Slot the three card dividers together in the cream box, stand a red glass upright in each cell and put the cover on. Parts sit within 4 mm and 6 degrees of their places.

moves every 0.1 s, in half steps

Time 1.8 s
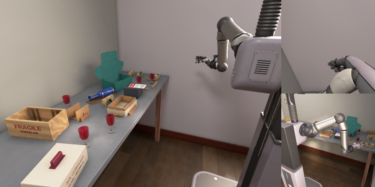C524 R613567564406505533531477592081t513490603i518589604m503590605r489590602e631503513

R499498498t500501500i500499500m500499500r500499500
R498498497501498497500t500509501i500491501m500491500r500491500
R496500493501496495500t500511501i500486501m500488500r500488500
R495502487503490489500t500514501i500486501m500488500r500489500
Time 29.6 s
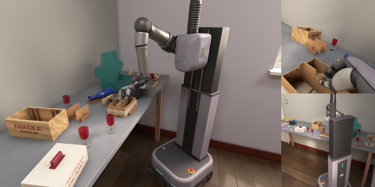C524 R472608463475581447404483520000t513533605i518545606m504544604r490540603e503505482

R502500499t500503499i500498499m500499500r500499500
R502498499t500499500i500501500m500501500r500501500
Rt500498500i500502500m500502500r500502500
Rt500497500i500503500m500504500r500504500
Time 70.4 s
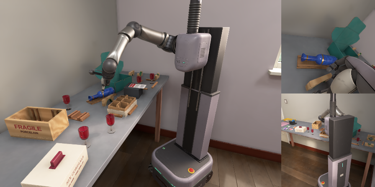C524 R443591468472596502488494599036t513506605i513572605m505537562r492534555e491510497

R407500496496454525500t500501500
R406500497495454524500
R406500497492456523500
R406500497491456524500
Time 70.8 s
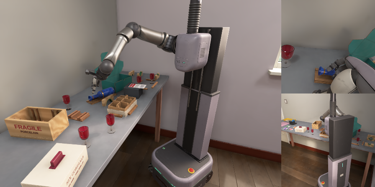C524 R427591467461592491465494593036t513506605i513572605m505537562r492534555e489511499

R407498499488456523500
R405498500487454521500
R405498500484454521500
R405500500483454519500
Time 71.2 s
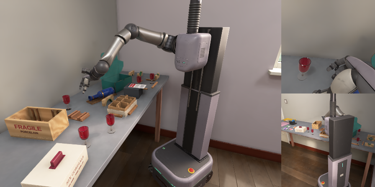C524 R414591467455586477446495584036t513506605i513572605m505537562r492534555e487512503

R404502498482454517500
R404502498480456514500
R408506500479458512500
R412510500480460509500
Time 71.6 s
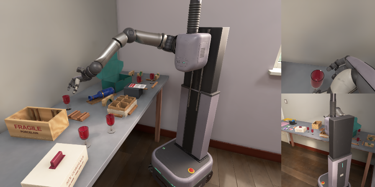C524 R397592466457579456426498567036t513506605i513572605m505537562r492534555e484518508

R432514502483468507500
R454518501488478507500
R477514500
hold
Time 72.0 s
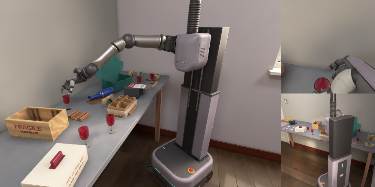C524 R389595465461574446418500558036t513506605i513572605m505537562r492534555e482527510

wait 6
R503496498
hold
hold
R504504500
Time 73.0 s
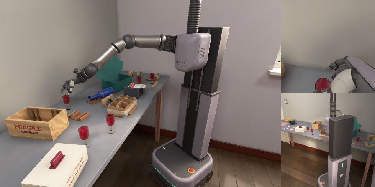C524 R389595465461574445418500558036t513506605i513572605m505537562r492534555e482528510

R504512500
R504524500
R504532500499500498500t500503500i500496500
R506532499t500504500i500495500
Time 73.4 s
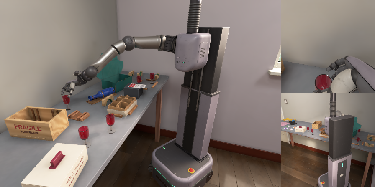C524 R389599465461574445418500558034t513508605i513570605m505537562r492534555e482530509

R504526500t500504500i500495500
R504516500t500504500i500495500
Rt500504500i500495500
Rt500504500i500495500
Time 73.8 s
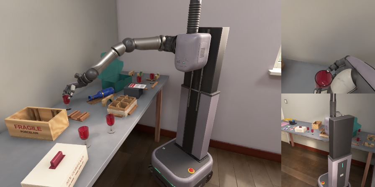C524 R390602465462574445418501558026t513512605i513564605m505537562r492534555e482533508

Rt500504500i500495500
Rt500504500i500495500
Rt500501500i500498500
Rt500506499i501494499m500500499r500500499
Rt500510498i501490498m500500497r500500497
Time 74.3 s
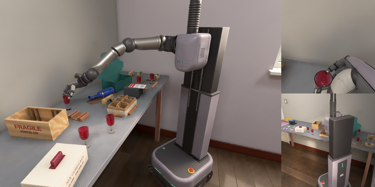C524 R390602465462574445418500558024t513514605i513562606m505537562r492534555e482533508

hold
R502488499t501511498i501489498m500500497
R503476501m500500497r500500498
R504450500r500500498
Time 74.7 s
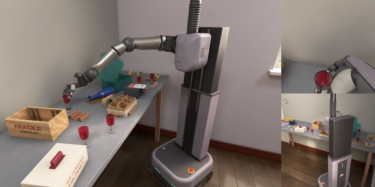C524 R389600465462574445418501558022t513515604i513561605m505537558r492534552e482532509

R511424498m500500497r500500498
R528400496500504500500
R548388491502508499500m500500497r500500498e517386520
R576394488502514499500
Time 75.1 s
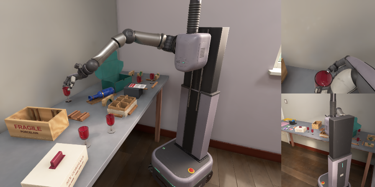C524 R393586464460574446420501560022t513515604i513561605m505537555r492534550e483520512

R602412485500520500500
R623438481500526500500m500501498r500501498
R636460479500528500500
R642478478500530500500
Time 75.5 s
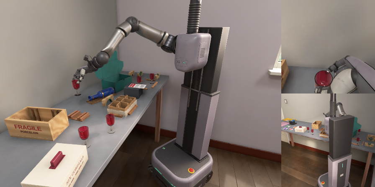C524 R411576462454574452428501570023t513515604i513561605m505538553r492535548e488503513

R644490477500530500500
R646496477500530500500r500501499
R646498477502530499500
R646500477502530499500
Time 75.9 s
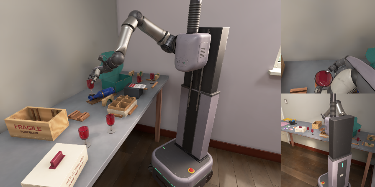C524 R433575459446574459440501580023t513515604i513561605m505538553r492536547e494495508

R644500477502530499500
R639506477500528500500
R630512477500526500500
R612528481500522500500
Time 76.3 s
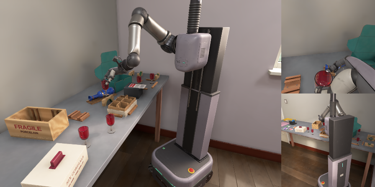C524 R451576456441574467451501587023t513515604i513561605m505538553r492536547e500492500

R590540484502520499500
R559544491
R534540494
R515526498
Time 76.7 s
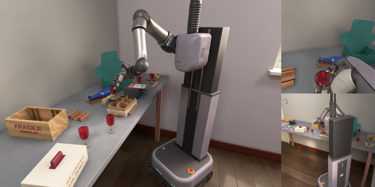C524 R463583454439574473459500591023t513515604i513561605m505538553r492536547e501495492

hold
hold
hold
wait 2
R500504500
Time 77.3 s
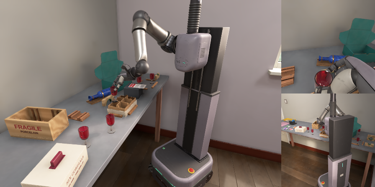C524 R463584454439575473459500591023t513515604i513561605m505538553r492536547e501496491

R497512499501502502500
R497526499
R499536498
R502550499
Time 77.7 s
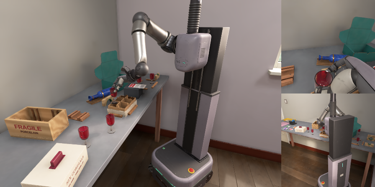C524 R463587454438574474460500592023t513515604i513561605m505538553r492536547e501499490

R502560499
R503562501
R500558500
R502544499
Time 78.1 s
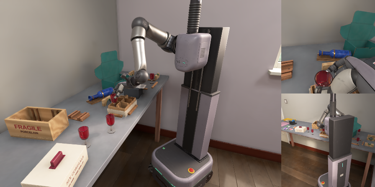C524 R463597454438574474460499592023t513515604i513561605m505538553r492536547e499506486

R502532499t501508499i501492498
R503516501t500503500i500497500
R503504501t500499500i500501500
Rt500498500i500502500
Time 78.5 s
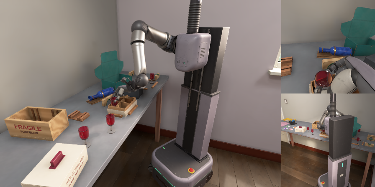C524 R462601454438574474460499592024t513514604i512562606m505538553r492536547e499509485

Rt500497500i500503500
Rt500496500i500504500
Rt500493500i500509500m500499504r500499504
Rt500495500i500507500m500500505r500498505
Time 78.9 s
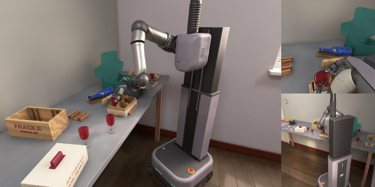C524 R463600454438574474460499592031t512510604i512568606m505537553r492535547e499509485

Rm500500505r500498506
Rm500500505r500499505
Rm500500504
R501492502m500499504r500500502
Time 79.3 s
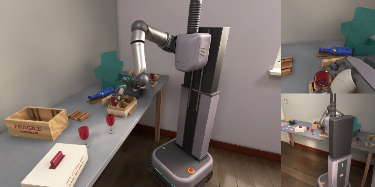C524 R463600454438574474460499592036t512507604i512572605m505537560r492533554e499509485

R501482502
R499466510500494500500r500500501
R494452529500486500500
R487448554502474499500
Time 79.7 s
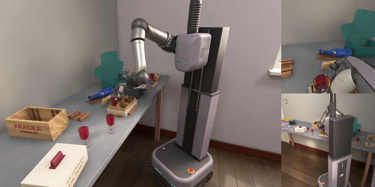C524 R462597455439574472458500591036t512506604i512572605m505536562r492533555e499505487

R481458578502462499500
R476474595502454499500
R476486602502450499500
R476494606502448496500
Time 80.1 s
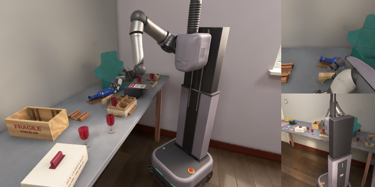C524 R458591468447575460439499579036t512506604i512572605m505536562r492534555e497495500

R476496606502448496500
R477498608502448496500
R477500608502448499500
R479500612502448499500
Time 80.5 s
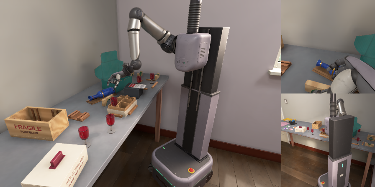C524 R455591483459576449422499562036t512506604i512572605m505536562r492534555e495490518

R483500618502448499500
R491498628503448498500
R500500639503452498500e543502665
R513502645503458498500e551500635
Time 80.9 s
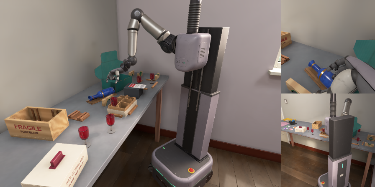C524 R452591504477577440406500535036t512506604i512572605m505536562r492534555e497489543

R524504648503466498500e547496593
R537504647503474498500e535490544
R547502644e515488505
R555502642502490499500e493494476
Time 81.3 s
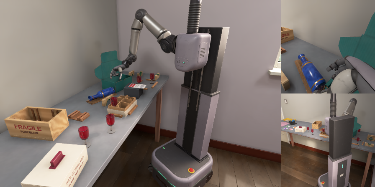C524 R456591527487577438402500520036t512506604i512572605m505536562r492534555e504488555

R560500639e475506466
R563498637e475518485
R562496635
R563498637
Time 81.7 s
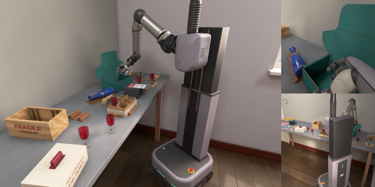C524 R465591549488577438402500518036t512506604i512572605m505536562r492534555e501490552

R563500637
R563500637
R562500638
R559498637
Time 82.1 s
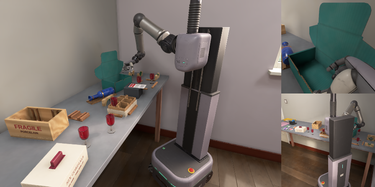C524 R475592571488577438402500518036t512506604i512572605m505536562r492534555e500496559

R554500640
R543500642
R529500645500502500500
R505500643500504500500
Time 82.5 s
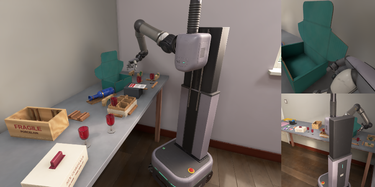C524 R482592594489577438402500518036t512506604i512572605m505536562r492534555e501506569

R475500637498506501500
R440500620498506501500
R407500598498506501500
R385500569498504501500
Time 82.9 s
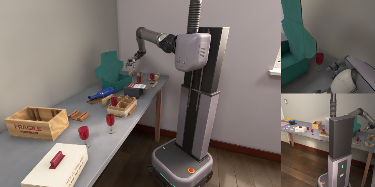C524 R476592614488576437402501520036t512506604i512572605m505536562r492534555e504518578

R377502539498502501500
R384502507497496502500
R398504480499492503500
R418506458499486503500
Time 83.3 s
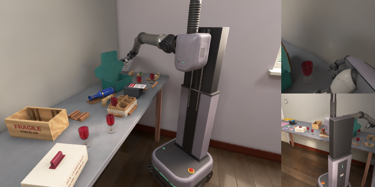C524 R458593618489575435402501518036t512506604i512572605m505536562r492534555e507527582

R436508442501482502500
R449508432501480502500
R461508428501480502500
R470506432501482502500
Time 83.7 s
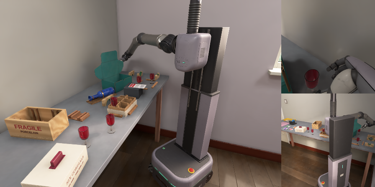C524 R449595609495575434400500508036t512506604i512572605m505536562r492534555e505527580

R478506443500484500500
R486502460500488500500
R493502476
hold
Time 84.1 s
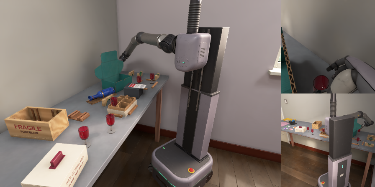C524 R446596602499575434400500501036t512506604i512572605m505536562r492534555e504526579

hold
hold
hold
R501502495
R500510493
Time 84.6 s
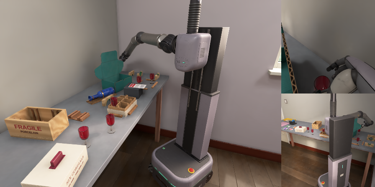C524 R446596601500575434400500500036t512506604i512572605m505536562r492534555e504526579

R499520491501500502500
R500530493t500504500i500497500
R500530496t500505500i500496500
R501526497t500505500i500496500
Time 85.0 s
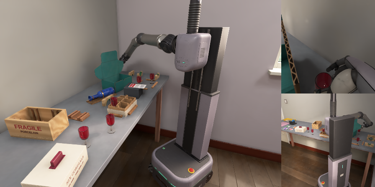C524 R446600600499575434400500500031t512510604i512569606m505536562r492534555e504528580

Rt500505500i500496500
Ri500495500
Rt500504500i500495500
Rt500504500i500494500
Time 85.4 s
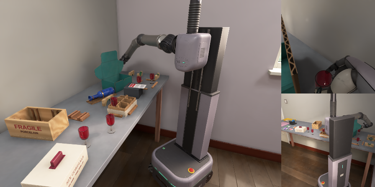C524 R446602600499575434400499500024t513514604i512564606m505536562r492534555e505530580

Rt500504500i500497500
Ri500496499
Rt501507499i501492498m500500498r500500498
Rt501510498i502489498m500500497
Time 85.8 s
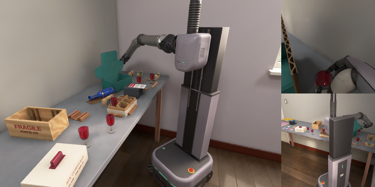C524 R446602600499575434400500500023t513515605i512562605m505536561r492534555e505530580

R501500497i501490498r500500497
Rt500510498m500500497
Ri501490498m500500497r500500498
R501498497r500500498
Rm500500497r500500498
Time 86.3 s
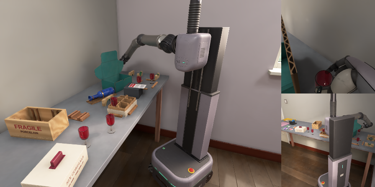C524 R446602600499575434400500500022t513515604i513562605m505536557r492534551e505530580

hold
Rm500500497r500500498
hold
R501492497
R501482497t501510499m500501499r500501498
R501464502500502500500
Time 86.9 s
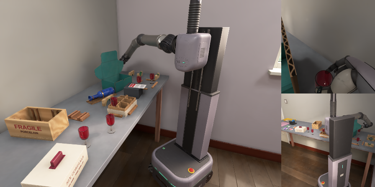C524 R445601600499575434400500500022t512515604i513562605m505537553r492534549e505530580

R504442511500504500500
R513428534500510500500
R528428565500520500500r500501499
R549436585500526500500
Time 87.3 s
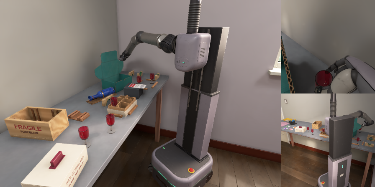C524 R447592605496575434400500505023t513515604i513562605m505537553r492535547e503524578

R572444592500530500500
R593450573500526500500
R614452540500520500500
R624454502
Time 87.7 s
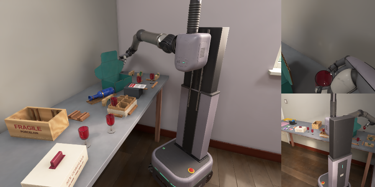C524 R459584617487575435402500520023t513515604i513562605m505537553r492536547e504521578

R627460468500502500500
R616466437
R599472408500496500500e483432450
R572476384
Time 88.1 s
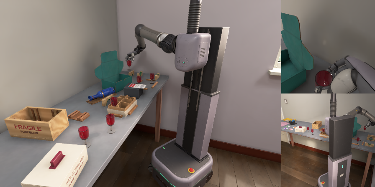C524 R478579611486576436402499521023t513515604i513562605m505537553r492535547e501511572

R543480366
R513486359499498498500
R488492356499500498500
R472496361
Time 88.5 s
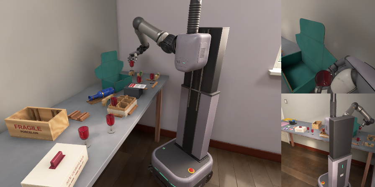C524 R482576591485576436402499522023t513515604i513562605m505537553r492536547e498499560

R467498376499502498500
R468498398
R476500426
R485500453e503480473
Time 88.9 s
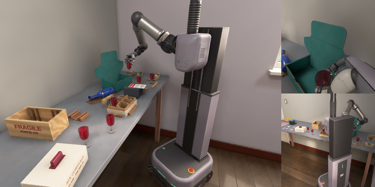C524 R477576574485576436403499523023t513515604i513562605m505537553r492536547e496493548

hold
R498498489
hold
hold
